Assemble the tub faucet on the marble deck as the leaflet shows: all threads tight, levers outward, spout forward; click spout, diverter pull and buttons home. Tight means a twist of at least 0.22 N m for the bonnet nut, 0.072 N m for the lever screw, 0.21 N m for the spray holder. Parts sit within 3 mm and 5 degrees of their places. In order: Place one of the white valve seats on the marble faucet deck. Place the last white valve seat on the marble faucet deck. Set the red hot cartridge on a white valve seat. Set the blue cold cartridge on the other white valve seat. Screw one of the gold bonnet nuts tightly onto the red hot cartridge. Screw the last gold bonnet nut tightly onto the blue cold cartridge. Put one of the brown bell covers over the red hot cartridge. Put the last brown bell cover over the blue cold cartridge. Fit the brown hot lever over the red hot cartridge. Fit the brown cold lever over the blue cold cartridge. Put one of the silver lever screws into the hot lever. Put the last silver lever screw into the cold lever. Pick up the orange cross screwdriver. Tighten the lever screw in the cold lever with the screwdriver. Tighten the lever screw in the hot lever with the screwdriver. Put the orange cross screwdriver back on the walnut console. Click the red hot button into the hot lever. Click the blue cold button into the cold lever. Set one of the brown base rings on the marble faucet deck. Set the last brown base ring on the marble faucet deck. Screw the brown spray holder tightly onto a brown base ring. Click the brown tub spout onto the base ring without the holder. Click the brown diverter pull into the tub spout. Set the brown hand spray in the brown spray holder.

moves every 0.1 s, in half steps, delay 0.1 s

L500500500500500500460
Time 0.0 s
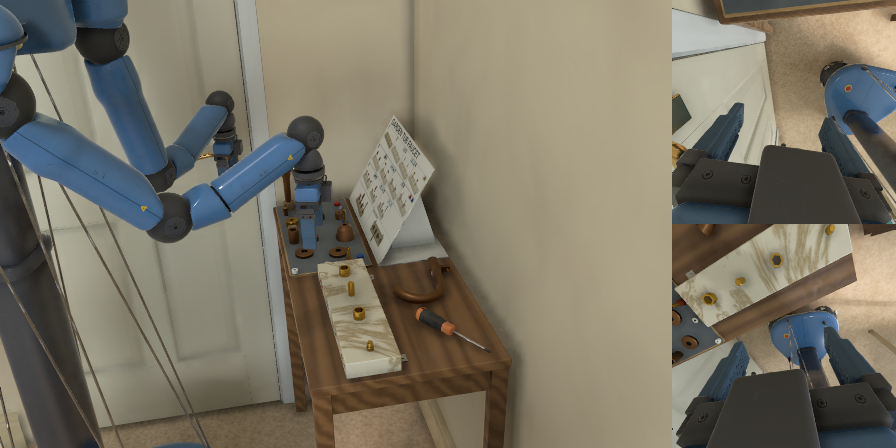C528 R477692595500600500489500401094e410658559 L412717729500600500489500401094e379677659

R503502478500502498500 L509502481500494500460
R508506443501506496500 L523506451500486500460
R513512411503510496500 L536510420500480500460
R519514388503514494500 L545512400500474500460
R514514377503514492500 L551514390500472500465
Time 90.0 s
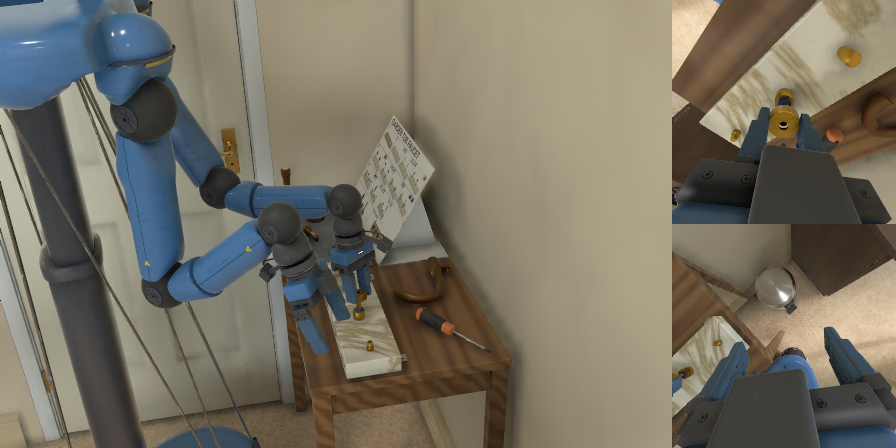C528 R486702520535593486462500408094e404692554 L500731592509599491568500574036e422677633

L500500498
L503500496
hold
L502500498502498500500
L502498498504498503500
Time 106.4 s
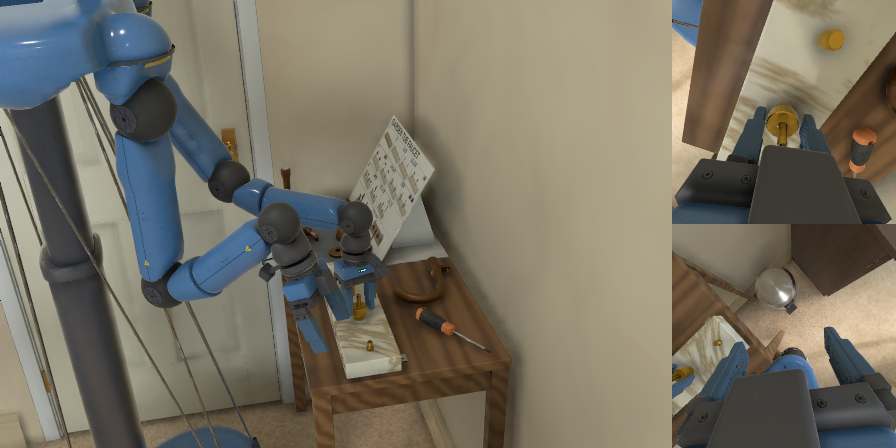C528 R486702520535593486462500408094e404692554 L499740592500600500585500553044e429672629

L498500500500458500500
L498498500500490500500
hold
hold
L500500500500500500492
hold
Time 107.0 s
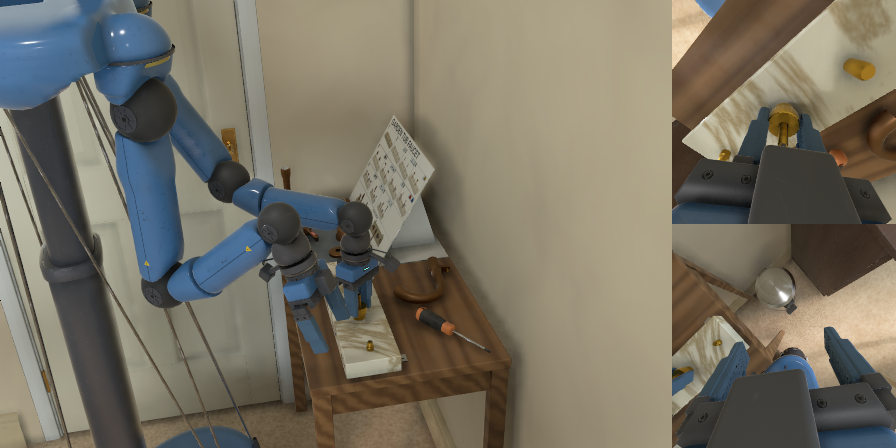C528 R486702520535593486462500408094e404692554 L499740592499600500565501576036e429672629

hold
hold
hold
L500500502500550500500
L500500502500600500500
L500500502500616500500
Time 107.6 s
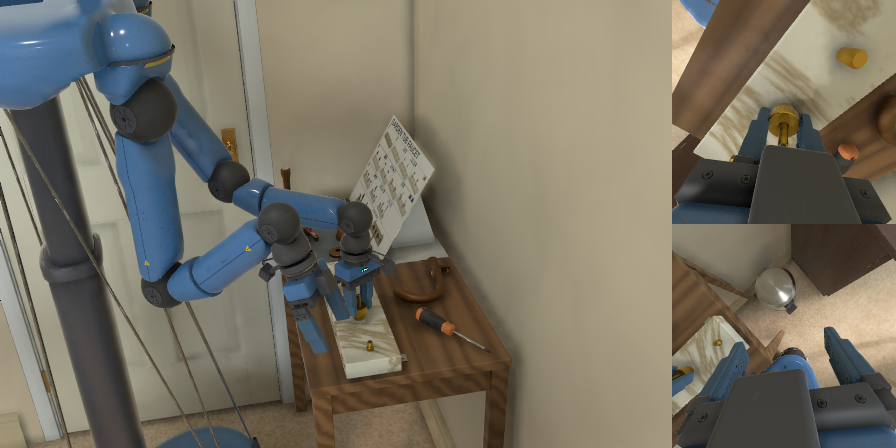C528 R486702520535593486462500408094e404692554 L499740592499600500583501556036e429672629

L500500500500616500500
L500500500500616500500
L502500502500618500500
L502500502500618498500
L502500500500616498500
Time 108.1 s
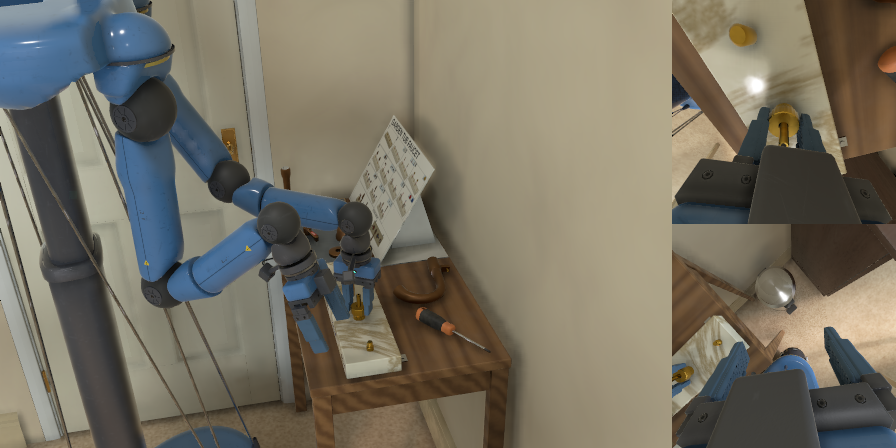C528 R486702520535593486462500408094e404692554 L499740592500600500587500451036e429672629

L500500500500616500500
L500500500500618500500
L500500500500618500500
L500500500500616500500
L500500502500616500500
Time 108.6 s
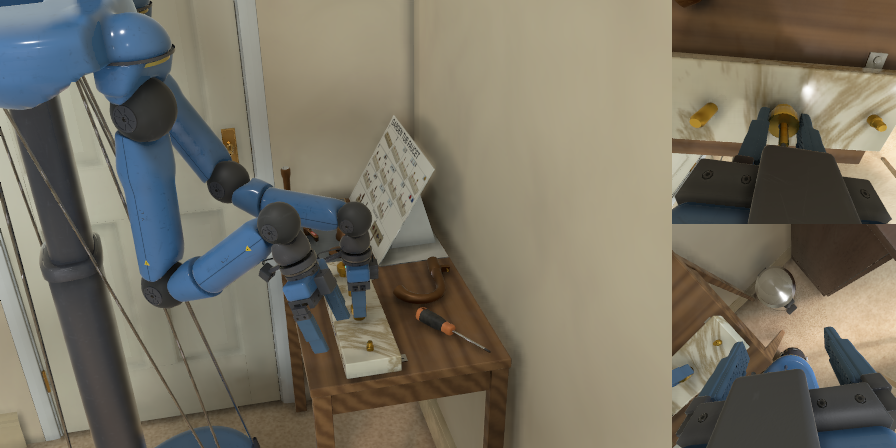C528 R486702520535593486462500408094e404692554 L499740592500600500494500400036e428672629

L500500502500616500500
L500500502500618498500
L500500502500618498500
L500500502500616500500
L500500502500616500500
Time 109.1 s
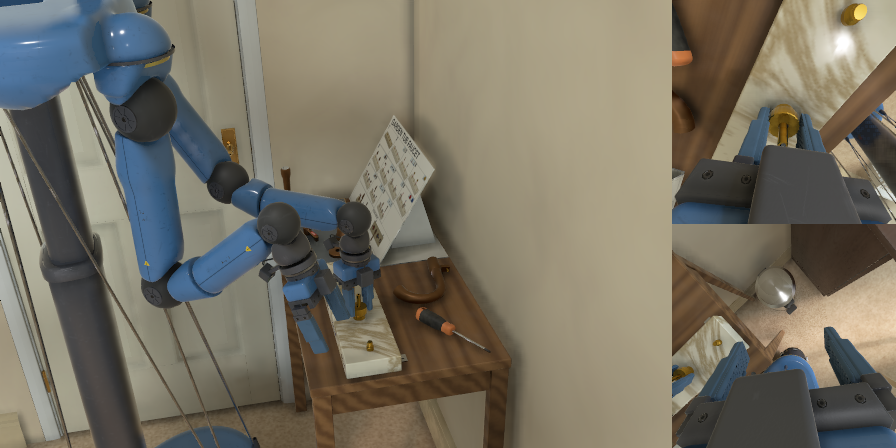C528 R486702520535593486462500408094e404692554 L499740592500600499408500462036e428672629

L502500502500618500500
L502500502500618500500
L502500502500616498500
L502500502500616498500
L502500502500618500500
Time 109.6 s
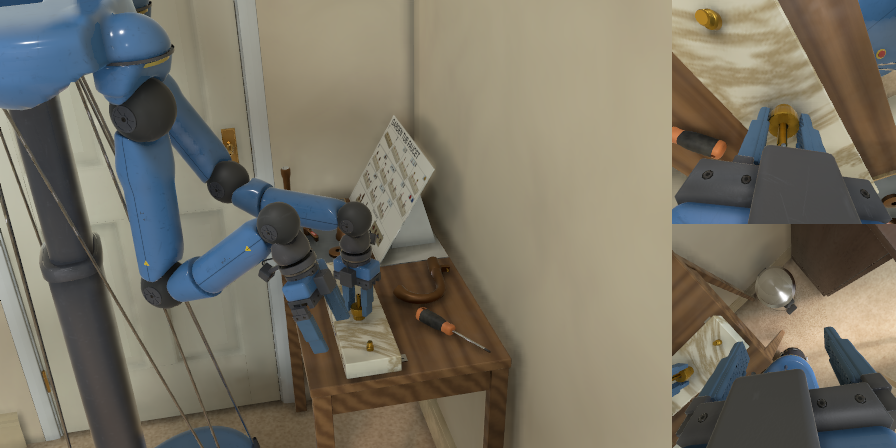C528 R486702520535593486462500408094e404692554 L499740592500600499425500566036e428672629

L502500502500618500500
L502500502500616498500
L502500500500608498500
L502500500500568500500
hold
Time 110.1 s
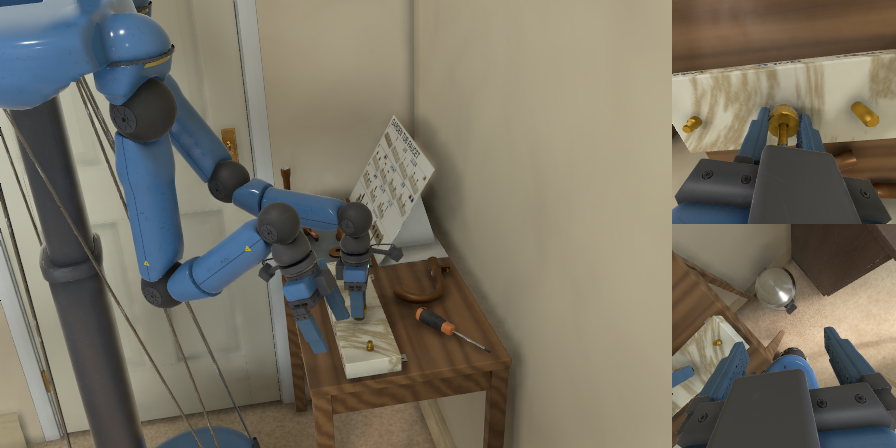C528 R486702520535593486462500408094e404692554 L499740592499600500519500598036e429672629

hold
L502500500500500500500
hold
L502500500500500500510
L502500500500500500508
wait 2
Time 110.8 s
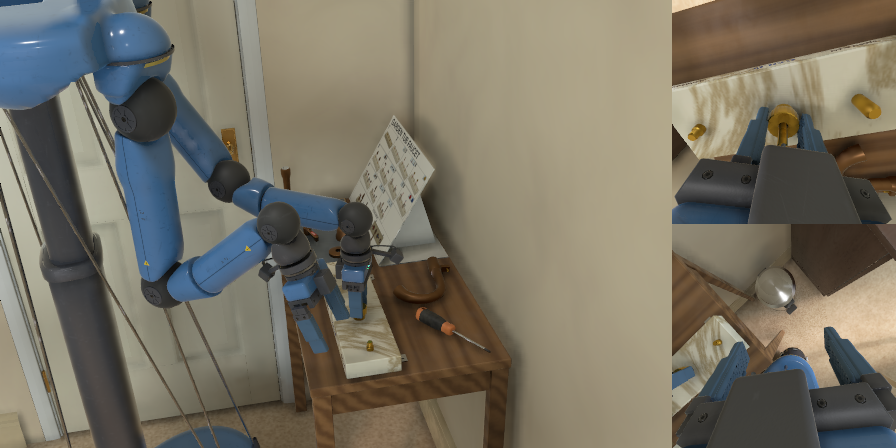C528 R486702520535593486462500408094e404692554 L499740592499600500524500597045e429672629

L500498500500490500500
L500498500500450500500
L500498500500406498500
L500498500500386498500
L498500500500384500500
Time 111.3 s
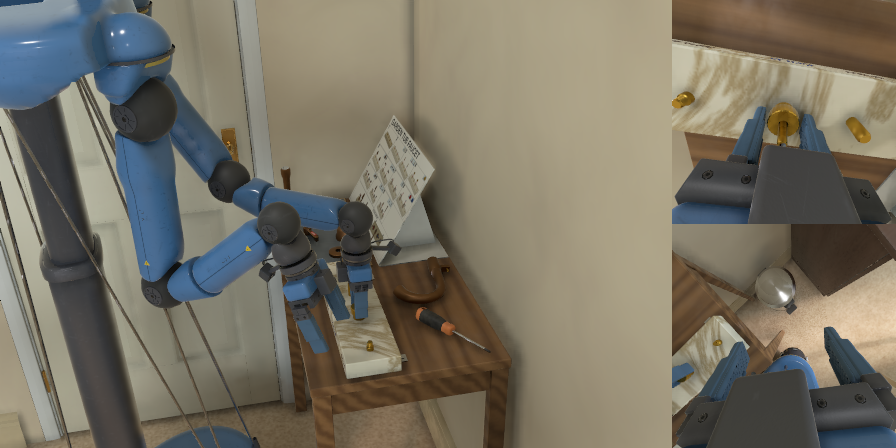C528 R486702520535593486462500408094e404692554 L499740592500600500475500597044e429672629

L498500500500384500500
L500500500500384500500
L500500500500384500500
L500500500500384500500
L498500500500382500500
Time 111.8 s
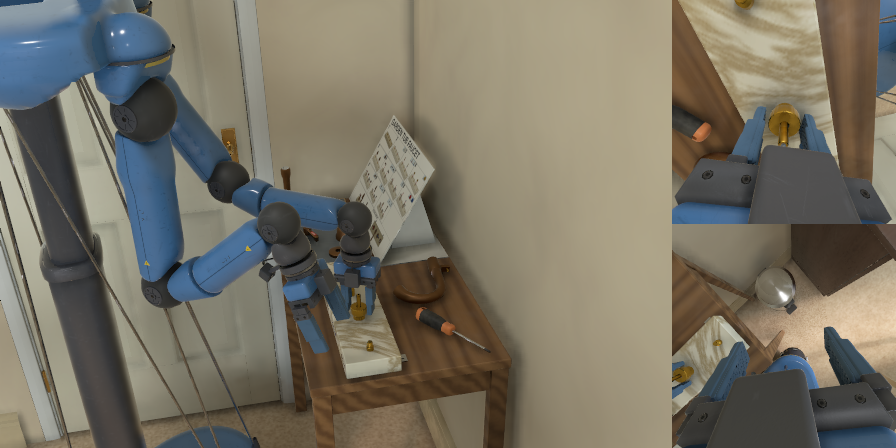C528 R486702520535593486462500408094e404692554 L499740592500600500402500521044e428672629

L498500500498382500500
L500500500498384500500
L500500502500384500500
L500498500500384500500
L500498500500382500500
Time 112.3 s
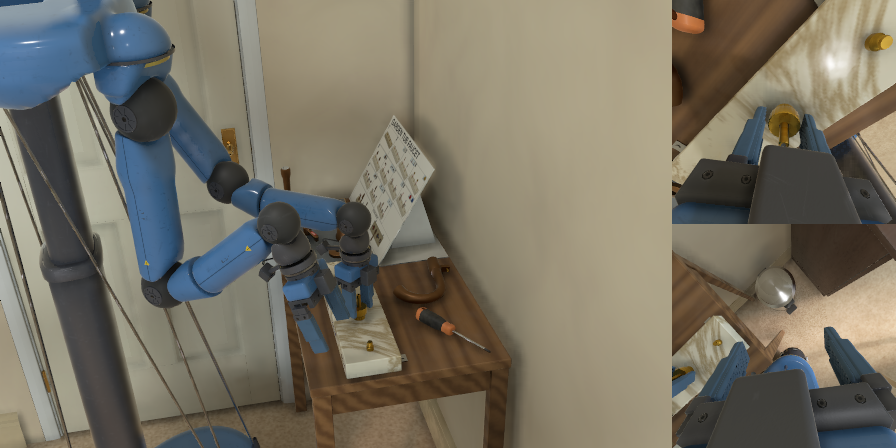C528 R486702520535593486462500408094e404692554 L499740592501600500438501421044e428672629

L500500500500384500500
L500500500500384500500
L500500500500384500500
L500500500500384500500
L500498500500384500500
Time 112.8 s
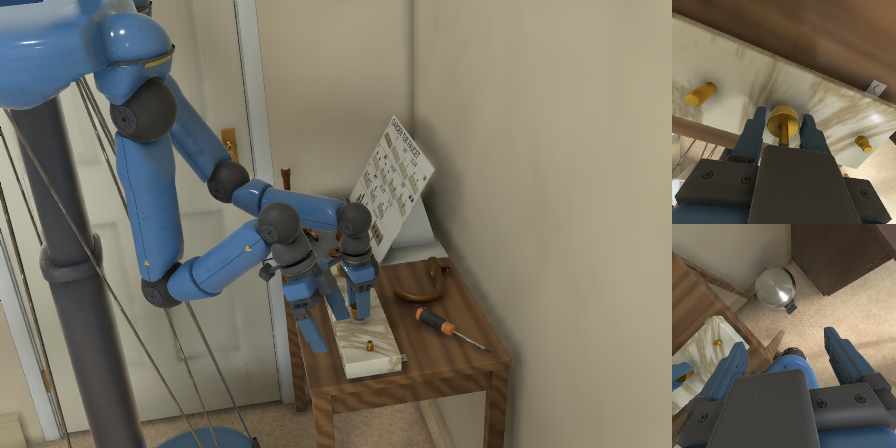C528 R486702520535593486462500408094e404692554 L499740592500600501544501410044e428672628

L500498500498382500500
L500500500498382500500
L500500500500384500500
L500498500500384500500
L500498500500382500500
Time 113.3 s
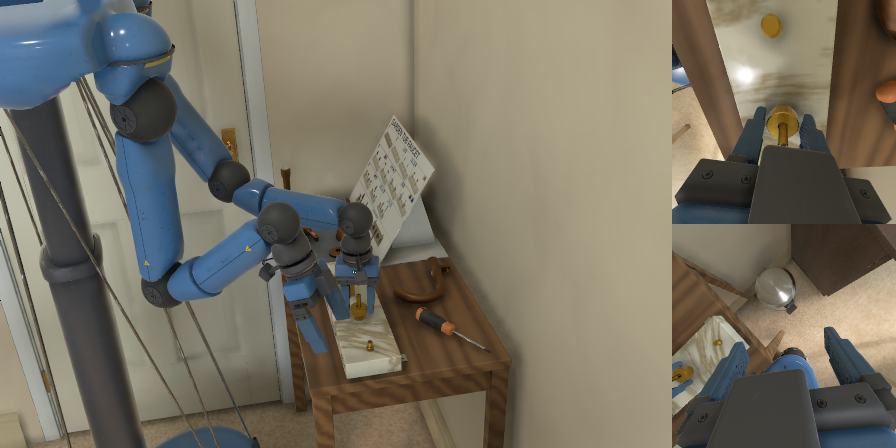C528 R486702520535593486462500408094e404692554 L499740592500600501600500500044e429671628

L500500500500384500500
L500500500500392500485
L500500500500432500500
hold
hold
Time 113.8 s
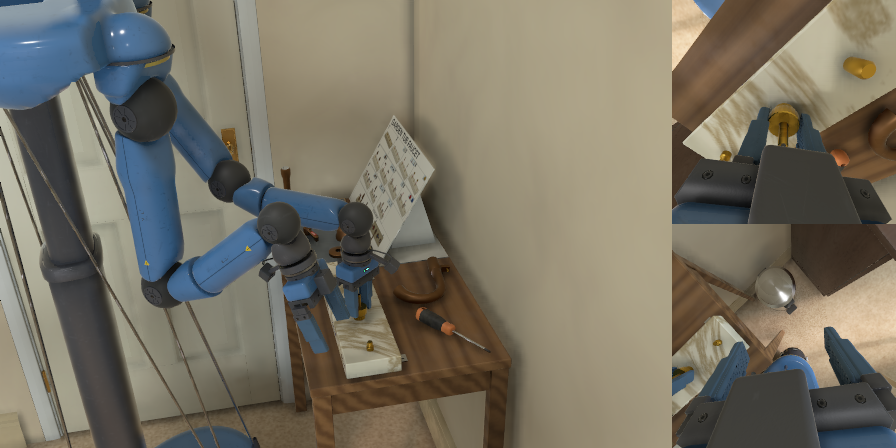C528 R486702520535593486462500408094e404692554 L499740592499600500565501576036e429671629

hold
L500498502500500500492
hold
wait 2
L500500502500550498500
L500500502500600498500
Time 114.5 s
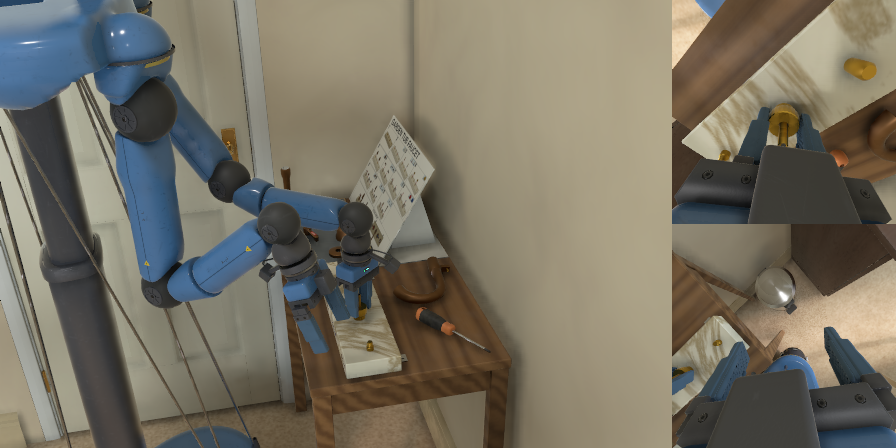C528 R486702520535593486462500408094e404692554 L499740592499600500565501576036e429672629

L500500502502616500500
L500500502502618500500
L500500502500618500500
L502500502500618500500
L502500502500618500500
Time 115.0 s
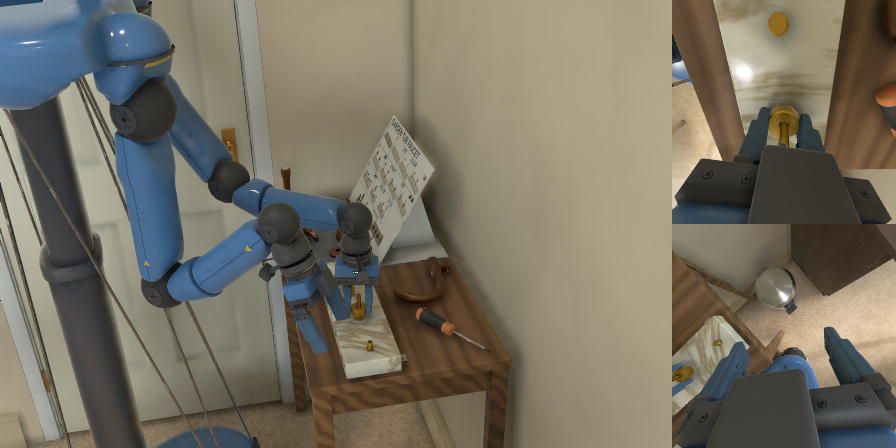C528 R486702520535593486462500408094e404692554 L499740592500600500598501483036e429672629

L502500502500618500500
L502500502500618498500
L502500502500618498500
L502500502500618500500
L502500502500618500500
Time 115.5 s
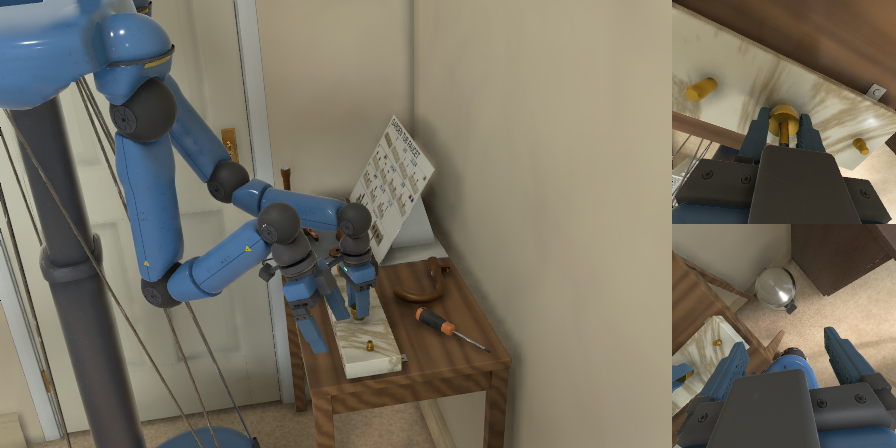C528 R486702520535593486462500408094e404692554 L499740592500600501528500404036e428672629

L502500500500618500500
L502500500500618500500
L502500500500620500500
L502500500500618500500
L502500500500618500500
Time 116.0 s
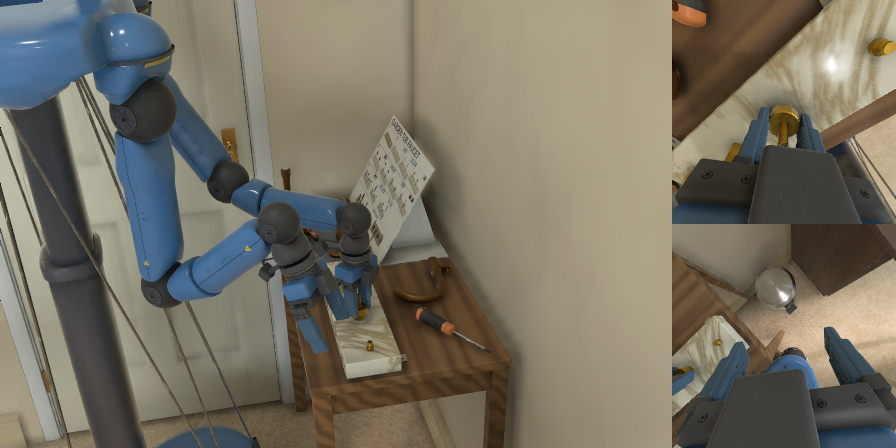C528 R486702520535593486462500408094e404692554 L499740592500600500426500433036e428672629

L502500500500618500500
L502500500500620500500
L502500500500618500500
L502500500500618500500
L500500500500618500500
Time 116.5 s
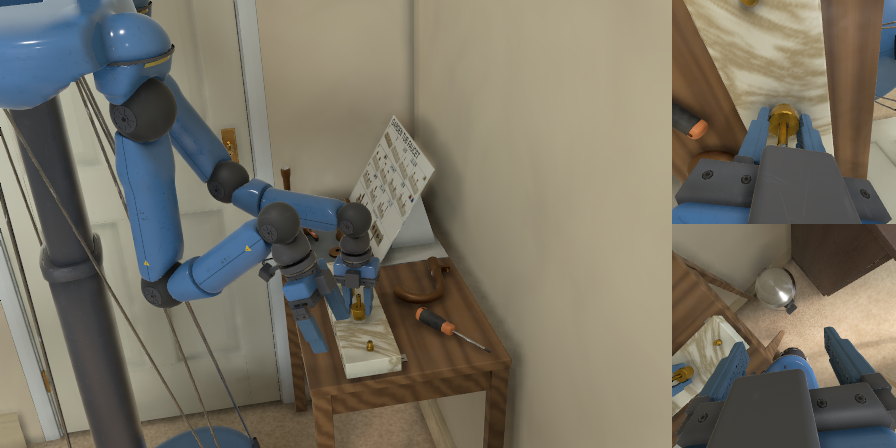C528 R486702520535593486462500408094e404692554 L499740592500600500407500537036e428672629

L500500500500618500500
L500500500500618500500
L500500500500618500500
L500500500500608500500
L500500500500566500500
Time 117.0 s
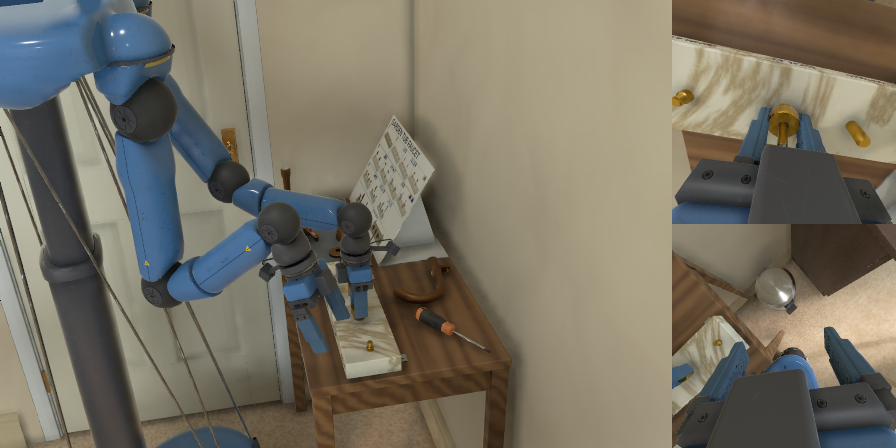C528 R486702520535593486462500408094e404692554 L499740592500600500494500600036e429672629

L500500500500524500500
hold
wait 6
L500502500500500500510
L500502500500500500508
hold
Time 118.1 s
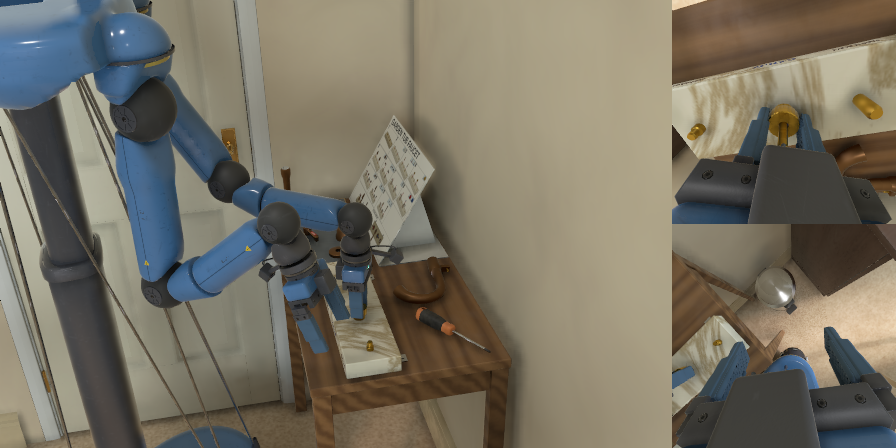C528 R486702520535593486462500408094e404692554 L499740592500600500523500597036e429672629

hold
L500498500500474500500
L500498500500428500500
L500498500500398500500
L500498500500390500500
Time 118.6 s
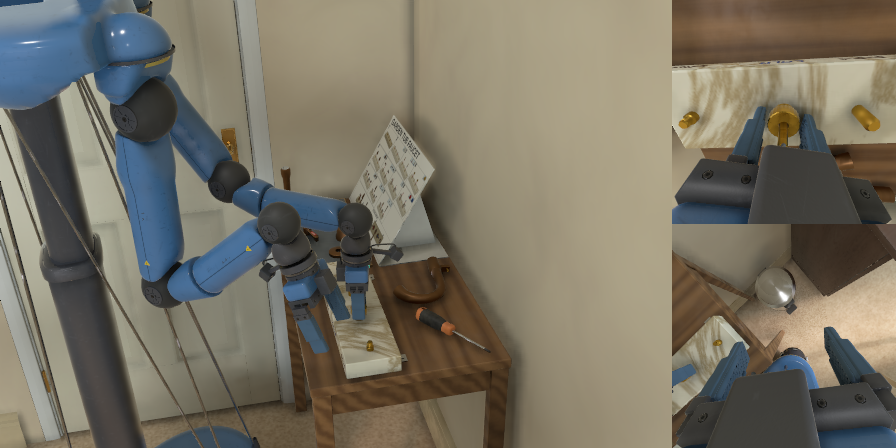C528 R486702520535593486462500408094e404692554 L499741592500600500498500600044e429672629

L500500502500388500500
L500500502500388500500
L500500500500388500500
L498500500500388500500
L498500500500388500500
